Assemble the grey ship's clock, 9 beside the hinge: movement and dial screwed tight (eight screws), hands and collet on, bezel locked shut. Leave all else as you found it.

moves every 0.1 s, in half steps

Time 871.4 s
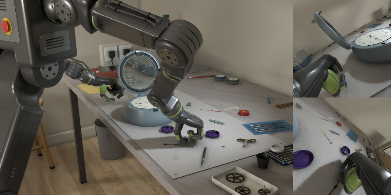C519 R531642526501600503594498533002t517535606i518559608m506544574r491541566l478539559e517545459 L463636621537593492412532463003t517466607i518440607m506457574r490460566l479461559e357566634

R494488501
R491488503
R488488504
R488488504
R489488502
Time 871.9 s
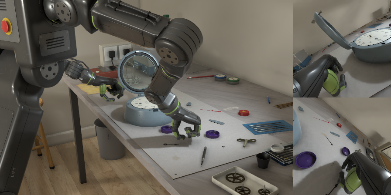C519 R529640527501600503594498533002t517535606i518559608m506544574r491541566l478539559e517544458 L463636621537593492412532463003t517466607i518440607m506457574r490460566l479461559e357566634

R492492502
hold
hold
hold
hold
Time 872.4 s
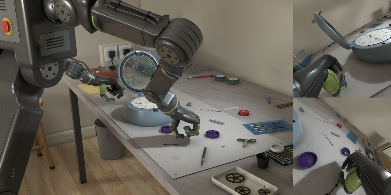C519 R529639527501600503594498533002t517535606i518559608m506544574r491541566l478539559e517544458 L463636621537593492412532463003t517466607i518440607m506457574r490460566l479461559e357566634

hold
hold
hold
hold
R504506527500494493500
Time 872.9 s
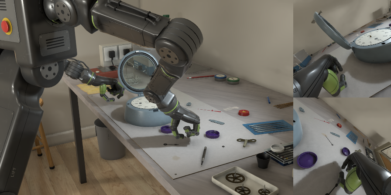C519 R529639528501600503594498534002t517535606i518559608m506544574r491541566l478539559e517544458 L463636621537593492412532463003t517466607i518440607m506457574r490460566l479461559e357566634

R511516548499486487500e502542530
R508516539
R503508514499496497500
hold
hold
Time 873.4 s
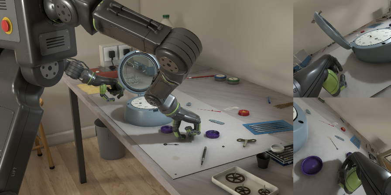C519 R531642534506600503592493540002t517535606i518559608m506544574r491541566l478539559e517550463 L463636621537593492412532463003t517466607i518440607m506457574r490460566l479461559e357566634

hold
hold
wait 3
R498500499
hold
hold
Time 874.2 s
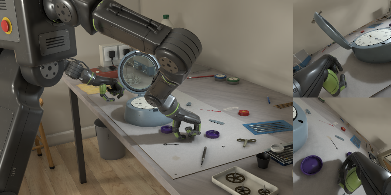C519 R531643534506600503592493540002t517535606i518559608m506544574r491541566l478539559e517551463 L463636621537593492412532463003t517466607i518440607m506457574r490460566l479461559e357566634

hold
hold
R497498501
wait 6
R498500499
hold
hold
R496498502
R497498505
R494498508
R494498508
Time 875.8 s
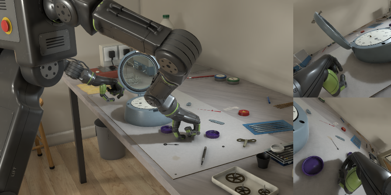C519 R530643535506600503592493540002t517535606i518559608m506544574r491541566l478539559e517551463 L463636621537593492412532463003t517466607i518440607m506457574r490460566l479461559e357566634

R494498508t500499501
R494498508
R493498507
R493498507
R493498507
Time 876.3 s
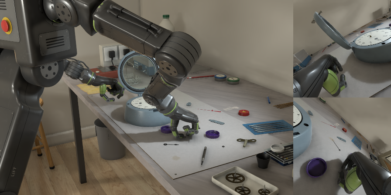C519 R529643537506600503592493540002t517535606i518559608m506544574r491541566l478539559e517553464 L463636621537593492412532463003t517466607i518440607m506457574r490460566l479461559e357566634

R492498509
R493498507t501499500
hold
R498496499
R497492498
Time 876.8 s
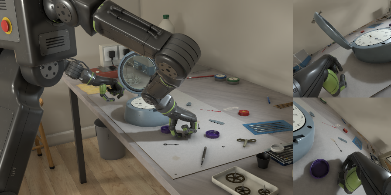C519 R528643539506600503592494540003t518534606i518559608m506544574r491541566l478539559e517554465 L463636621537593492412532463003t517466607i518440607m506457574r490460566l479461559e357566634

R489486498
R481480499t500501500
R478480500
R482486498
R489492498t499500500
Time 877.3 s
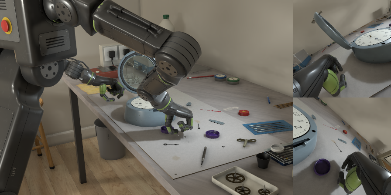C519 R524639538506600503592493540002t518535606i518559608m506544574r491541566l478539559e517553464 L463636621537593492413532463003t517466607i518440607m506457574r490460566l479461559e357566633

hold
hold
hold
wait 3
R499498497500484500500
R502498494502468501500
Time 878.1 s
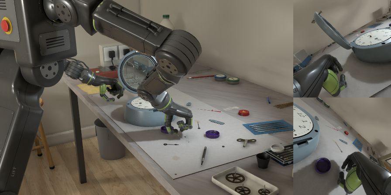C519 R524639538506600503588494547002t517535606i518559608m506544574r491541566l478539559e517552463 L463636621537593492412532463003t517466607i518440607m506457574r490460566l479461559e357566633

R503498492501462503500
R502496494501462503500
R502496497502462504500
R502496497502462504500
R503496495502462504500
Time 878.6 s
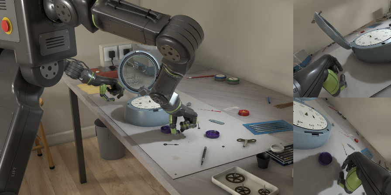C519 R525639537501600505566495575002t517535606i518559608m506544574r491541566l478539559e518543459 L463636621537593492412532463003t517466607i518440607m506457574r490460566l479461559e357566633

R503496495501462503500
R502496497501462503500
R503496495502464504500
R503498495502464504500
R502498497501464503500
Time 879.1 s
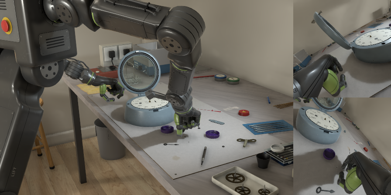C519 R526639536496600505536496593002t517535606i518559608m506544574r491541566l478539559e518538458 L463636621537593492412532463003t517466607i518440607m506457574r490460566l479461559e357566634

R501496498501472503500
R500496500501482503500
R498498499499486502500
R498498499500486500500
R498498499500486500500
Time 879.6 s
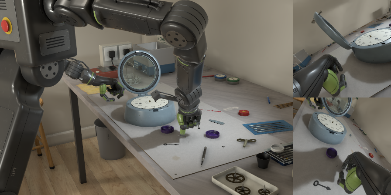C519 R527639535493600505519497598002t517535606i518559608m506544574r491541566l478539559e521535460 L463636621537593492412532463003t517466607i518440607m506457574r490460566l479461559e357566633

R497498498500486500500
R501496498500486500500
R501498496499484502500
R502496497499482502500
R502498497499482502500
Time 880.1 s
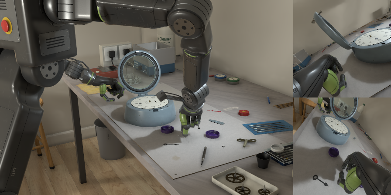C519 R528638535492600504504497600002t517535606i518559608m506544574r491541566l478539559e525530467 L463636621537593492412532463003t517466607i518440607m506457574r490460566l479461559e357566634

R499498497501474503500
R501498496501466503500
R502498494498464503500
R502498494498462503500e507506522
R502496497499462502500e504510515
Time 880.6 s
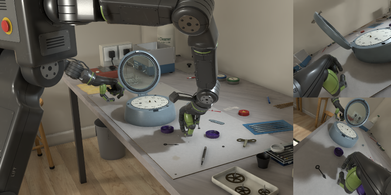C519 R528638534489599500473497596002t517535606i518559608m506544574r491541566l478539559e527529473 L463636621537593492412532463003t517466607i518440607m506457574r490460566l479461559e357566634

R501498496498462503500e503514514
R501496496498462503500
R501496496499462502500e506514523
R501496498499462502500e504520519
R501498496498462503500
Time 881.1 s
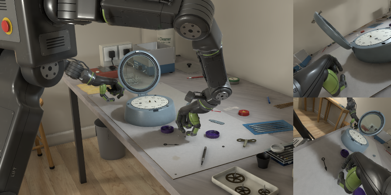C519 R529638532487599494440497580002t517535606i518559608m506544574r491541566l478539559e528533478 L463636621537593492412532463003t517466607i518440607m506457574r490460566l479461559e357566634

R501498496498462503500e503522524
R502496497499462502500e501524517
R501496496499464502500
R501496496499464502500
R501496498496462502500
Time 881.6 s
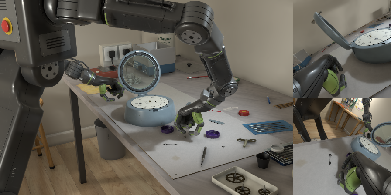C519 R530638531488599488416497554002t517535606i518559608m506544574r491541566l478539559e529537484 L463636621537593492412532463003t517466607i518440607m506457574r490460566l479461559e357566634

R502498497496462502500
R501498496497462501500
R501496496497462501500
R501496496497462501500
R501496496497462501500
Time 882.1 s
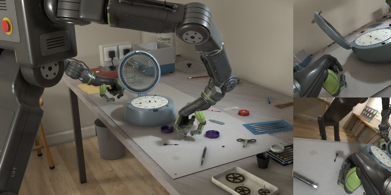C519 R531638530493598482402497521002t517535606i518559608m506544574r491541566l478539559e530539494 L463636621537593492412532463003t517466607i518440607m506457574r490460566l479461559e357566634

R501496496496462499500e500510529
R501496496496462499500
R499498494497464501500
R499498494497462501500
R499498494496462499500
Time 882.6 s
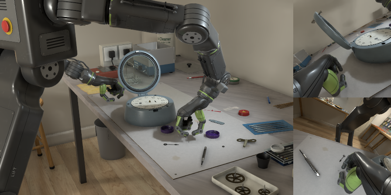C519 R532638528500597478401497485002t517535606i518559608m506544574r491541566l478539559e530540501 L463636621537593492412532463003t517466607i518440607m506457574r490460566l479461559e357566634

R501498496496462499500
R499500494497462501500
R496502495497464501500e497510512
R491510496497472501500
R488520497498484499500
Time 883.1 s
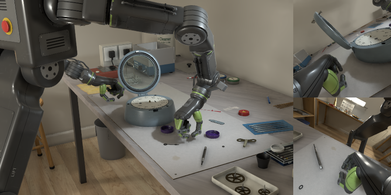C519 R532640527507597476410496456002t517535606i518559608m506544574r491541566l478539559e530542506 L463636621537593492412532463003t517466607i518440607m506457574r490460566l479461559e357566634

R491516499500492500500
hold
hold
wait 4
R496500499498496499500t500501499i500498499
R494502498500492500500m500500498r499500498l501500499
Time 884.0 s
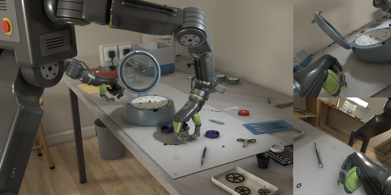C519 R531642527508597476412496453002t517535606i518559608m506543574r491541566l478539559e529543507 L463636621537593492412532463003t517466607i518440607m506457574r490460566l479461559e357566634

R494502498500490500500i500499500m501500500r499500500l501500500
R497502498501492498500m500500499r500500499l500500499
Rm500500499r500500499l500500499
R497498498500498500500t500499501m500500501r500500501l500500501
Rt501500500i500499499m500500501r500500501l501500500
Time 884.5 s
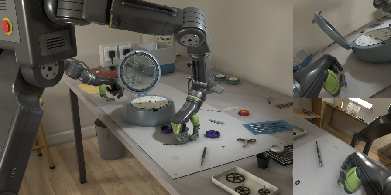C519 R530643527510597477415496448000t517535606i518558608m506543573r490540565l479539559e529543508 L463636621537593492412532463003t517466607i518440607m506457574r490460566l479461559e357566634

R498498499t500501500m500500499r500500499l500500499
Rt500501500i500499500m500500498r500500498l500500498
Rm500500498r500500498
hold
Ri500501501m500500502r500500502l500500502
hold
Rm500500502r500500502
Rm500500501r500500501
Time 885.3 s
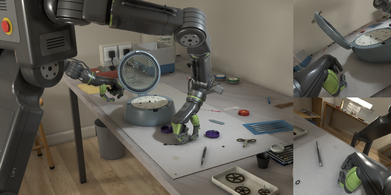C519 R530643527510597477415496448000t518536606i519558608m507543574r490540566l478539559e529544508 L463636621537593492412532463003t517466607i518440607m506457574r490460566l479461559e357566634

hold
hold
hold
hold
R498500499
hold
R497498501
hold
hold
hold
R498498499
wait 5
R498500499
hold
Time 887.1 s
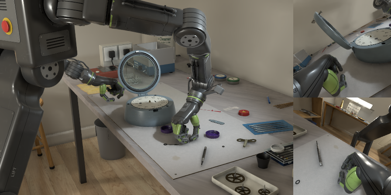C519 R531643527510597477415496448000t518536606i519558608m507543574r490540566l478539559e529544508 L463636621537593492412532463003t517466607i518440607m506457574r490460566l479461559e357566634

hold
Rt500500501
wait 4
R497498498500494500500
R496498499500490500500
R496498499500486500500t500499500
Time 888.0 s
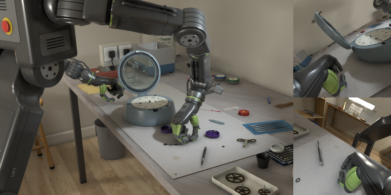C519 R530643527511597478417496444000t518537606i519558608m507543574r490540566l478539559e529544508 L463636621537593492412532463003t517466607i518440607m506457574r490460566l479461559e357566634

R496498499500488500500t499499500
R497498501500492500500
hold
hold
R498498499
hold
hold
hold
Rt500500501
R497500498
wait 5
Rt500504500i500495500
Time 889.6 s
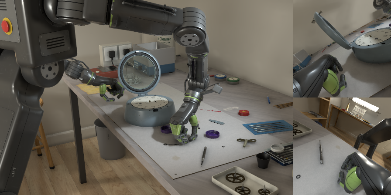C519 R530643527512597478420496439000t517536607i519558608m507543574r490540566l478539559e529543509 L463636621537593492413532463003t517466607i518440607m506457574r490460566l479461559e357566634

hold
Rt500504500i501494499
Rt500503500
Rt500503500
Rt500499500i500499499
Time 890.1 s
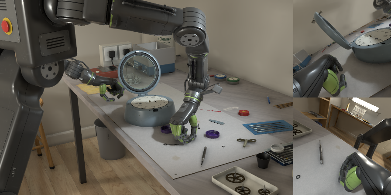C519 R530643527512597478420496440000t518540607i519553608m507543574r490540566l478539559e529543509 L463636621537593492413532463003t517466607i518440607m506457574r490460566l479461559e357566634

Rt500499499i500498499m500500499r500500499l501500499
Rt500500499r500500498
Rm500500498
Rl500500499
hold
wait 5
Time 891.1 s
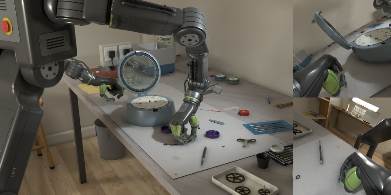C519 R530644527512597478420496439000t518539606i519552608m507543572r490540564l479539558e529544509 L463636621537593492413532463003t517466607i518440607m506457574r490460566l479461559e357566634

R498496499
hold
R498494499
R498492499
R498490499
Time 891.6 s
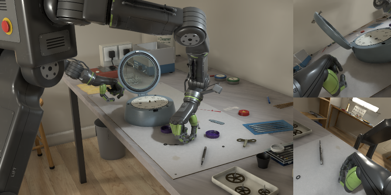C519 R530643527512597478421496439000t518539606i519552608m507543572r490540564l479539558e529543508 L463636621537593492412532463003t517466607i518440607m506457574r490460566l479461559e357566634

hold
hold
hold
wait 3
R499494497512504508500
R502492497525506517500
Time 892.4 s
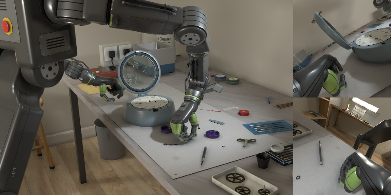C519 R530642527509598481420496440000t518539606i519552608m507543572r490540564l479539558e530542506 L463636621537593492413532463003t517466607i518440607m506457574r490460566l479461559e357566634

R502490494530508520500
R501492496532508521500
R501492496530508520500
R501492496530508520500
R499492497530508520500
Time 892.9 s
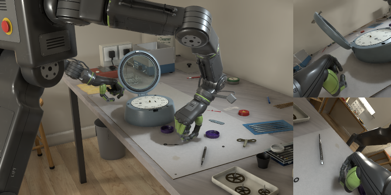C519 R530640527490599510416497445000t518539606i519552608m507543572r490540564l479539558e530541493 L463636621537593492412532463003t517466607i518440607m506457574r490460566l479461559e357566634

R501494498530508520500
R501494496530508520500
R501494496530508520500
R501494496530508520500
R498494496530508520500
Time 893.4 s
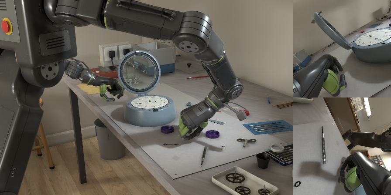C519 R530639527474589538413495451000t518539606i519552608m507543572r490540564l479539558e528544485 L463636621537593492412532463003t517466607i518440607m506457574r490460566l479461559e357566634

R498494496533508519500
R499494497531506518500
R499496497530506520500
R498496499528508519500
R498496499518506512500
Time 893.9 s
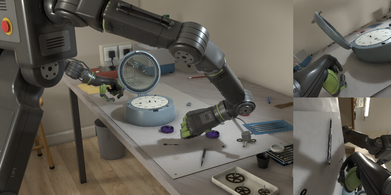C519 R530637527463568563411492455000t518539606i519552608m507543572r490540564l479539558e526551484 L463636621537593492412532463003t517466607i518440607m506457574r490460566l479461559e357566634

hold
R496498499
hold
hold
hold
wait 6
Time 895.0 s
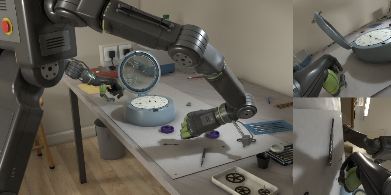C519 R530637527462566565411492456000t518539606i519552608m507543572r490540564l479539558e525552485 L463636621537593492412532463003t517466607i518440607m506457574r490460566l479461559e357566634

R482478531
R462458564
R456450577502500501500
R457450575e508474506
R457450575503500502500e508476510
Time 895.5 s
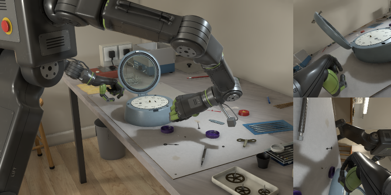C519 R521626544461565566411492455000t518539606i519552608m507543572r490540564l479539558e527546484 L463636621537593492413532463003t517466607i518440607m506457574r490460566l479461559e357566634

R459452576
R465464578
R474474582
R484486585
R493496587503500499500
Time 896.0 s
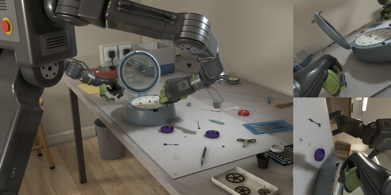C519 R514620567461564566411492455000t518539606i519552608m507543572r490540564l479539558e529545493 L463636621537593492412532463003t517466607i518440607m506457574r490460566l479461559e357566634

R496500586
R496500582
R496504567
R496510545
R496514521
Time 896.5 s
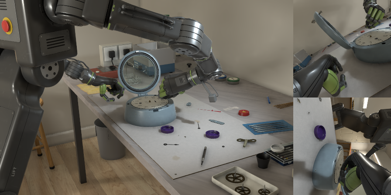C519 R514622585461563566411492455000t518539606i519552608m507543572r490540564l479539558e527550510 L463636621537593492413532463003t517466607i518440607m506457574r490460566l479461559e357566634

R497514505
hold
R499500497
hold
hold
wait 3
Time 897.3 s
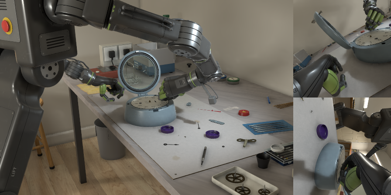C519 R514623585461563567411492455000t518539606i519552608m507543572r490540564l479539558e526552511 L463636621537593492413532463003t517466607i518440607m506457574r490460566l479461559e357566634

R498500499503500502500
R500502500507500504500
R500502500508502506500
R500502500508502506500
R501502498508500506500
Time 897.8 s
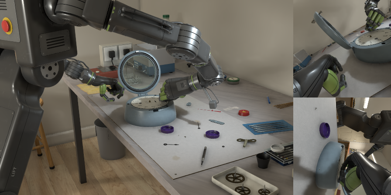C519 R515624585459557571411491455000t518539606i519552608m507543572r490540564l479539558e525554512 L463636621537593492413532463003t517466607i518440607m506457574r490460566l479461559e357566634

R498502499506500506500
R498500499
R498498499502500501500
R498498499
hold
hold
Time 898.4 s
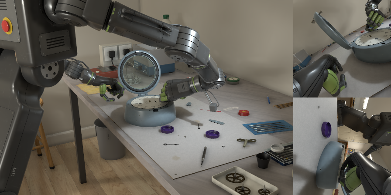C519 R515625585457555572411490455000t518539606i519552608m507543572r490540564l479539558e524556513 L463636621537593492413532463003t517466607i518440607m506457574r490460566l479461559e357566634

hold
hold
hold
hold
hold
R497498498
R497500498
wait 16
R500498500
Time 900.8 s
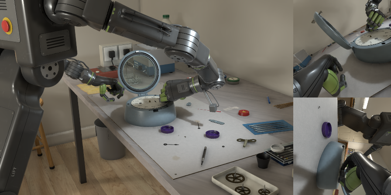C519 R515625585457555572411490455000t518539606i519552608m507543572r490540564l479539558e524556513 L463636621537593492413532463003t517466607i518440607m506457574r490460566l479461559e357566634

hold
hold
Rt500501500
hold
hold
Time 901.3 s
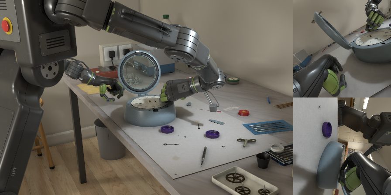C519 R515625585457555572411490455000t518539606i519552608m507543572r490540564l479539558e524556513 L463636621537593492413532463003t517466607i518440607m506457574r490460566l479461559e357566634

hold
hold
hold
hold
hold
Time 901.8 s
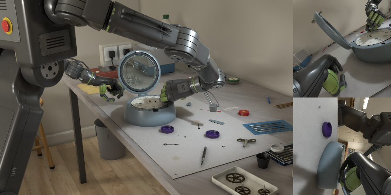C519 R515625585457555572411490455000t518539606i519552608m507543572r490540564l479539558e524556513 L463636621537593492413532463003t517466607i518440607m506457574r490460566l479461559e357566634

hold
Rt500500499i500500499
Rt500498500i500503500m500500501r500500501l500500501
Rt500497501i499506500m500500502r500500502l500500502
Rt500497501
